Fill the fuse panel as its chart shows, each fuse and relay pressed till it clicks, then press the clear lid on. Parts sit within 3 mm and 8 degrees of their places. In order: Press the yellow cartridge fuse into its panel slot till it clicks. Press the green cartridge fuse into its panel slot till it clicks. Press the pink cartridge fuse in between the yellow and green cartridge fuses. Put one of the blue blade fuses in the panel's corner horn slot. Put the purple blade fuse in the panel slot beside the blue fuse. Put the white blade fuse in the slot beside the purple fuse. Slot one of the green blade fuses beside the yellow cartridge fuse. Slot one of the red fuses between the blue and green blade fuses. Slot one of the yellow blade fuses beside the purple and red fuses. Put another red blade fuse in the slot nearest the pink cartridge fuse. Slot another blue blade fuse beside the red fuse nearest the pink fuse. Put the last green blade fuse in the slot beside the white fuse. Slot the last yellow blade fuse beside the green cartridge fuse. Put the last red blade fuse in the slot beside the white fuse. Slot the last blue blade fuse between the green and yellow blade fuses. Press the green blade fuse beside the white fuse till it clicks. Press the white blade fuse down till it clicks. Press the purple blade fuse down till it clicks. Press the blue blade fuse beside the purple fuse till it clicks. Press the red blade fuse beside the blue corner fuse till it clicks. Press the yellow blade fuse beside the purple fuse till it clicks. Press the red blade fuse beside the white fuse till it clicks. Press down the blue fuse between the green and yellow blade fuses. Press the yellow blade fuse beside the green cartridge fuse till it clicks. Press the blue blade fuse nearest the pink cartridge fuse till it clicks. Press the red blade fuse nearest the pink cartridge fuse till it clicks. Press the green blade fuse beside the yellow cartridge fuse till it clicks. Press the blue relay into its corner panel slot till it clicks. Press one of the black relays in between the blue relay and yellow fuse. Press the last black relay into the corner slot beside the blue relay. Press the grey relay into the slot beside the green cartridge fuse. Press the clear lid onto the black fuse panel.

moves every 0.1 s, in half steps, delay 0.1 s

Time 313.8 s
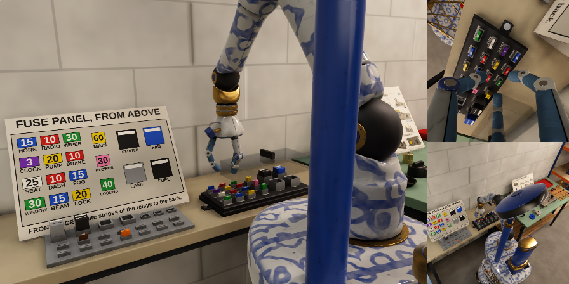C513 R502569470500600500452500588043t500470647i526514646m475515646e531455414

R403500445e461508474
R403500445e457510475
R403500445
R402500443
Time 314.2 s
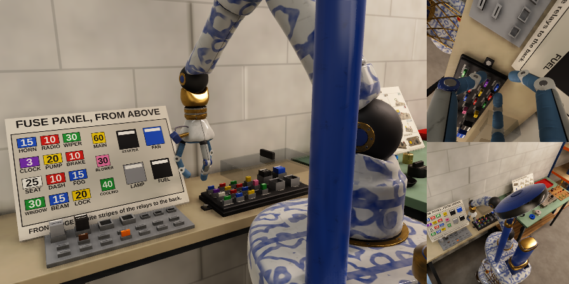C513 R484569460501600500452500588043t500470647i526514646m475515646e525456410

R402500443
R402500443
R402500443
R403498445
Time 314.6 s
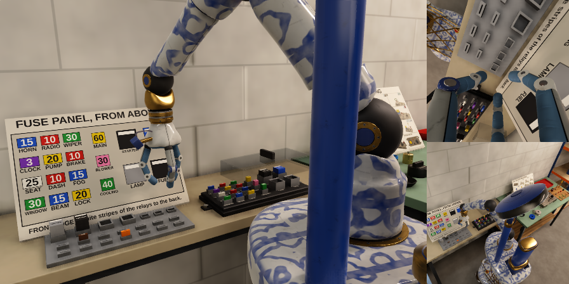C513 R463570447501600500453501588043t500470647i526514646m475515646e516460406

R403500445500500502500
R402500443
R405500444
R405502446
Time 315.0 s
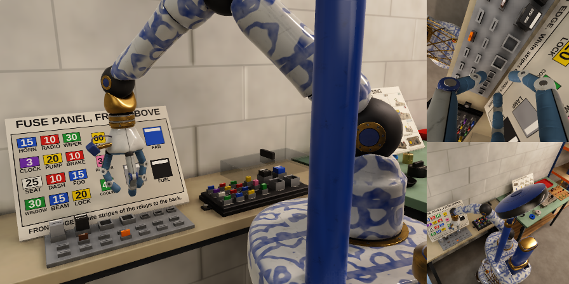C513 R443569435501600500453501588043t500470647i526514646m475515646e505467402

R410508447
R426516458
R445524468500500502500
R469526483
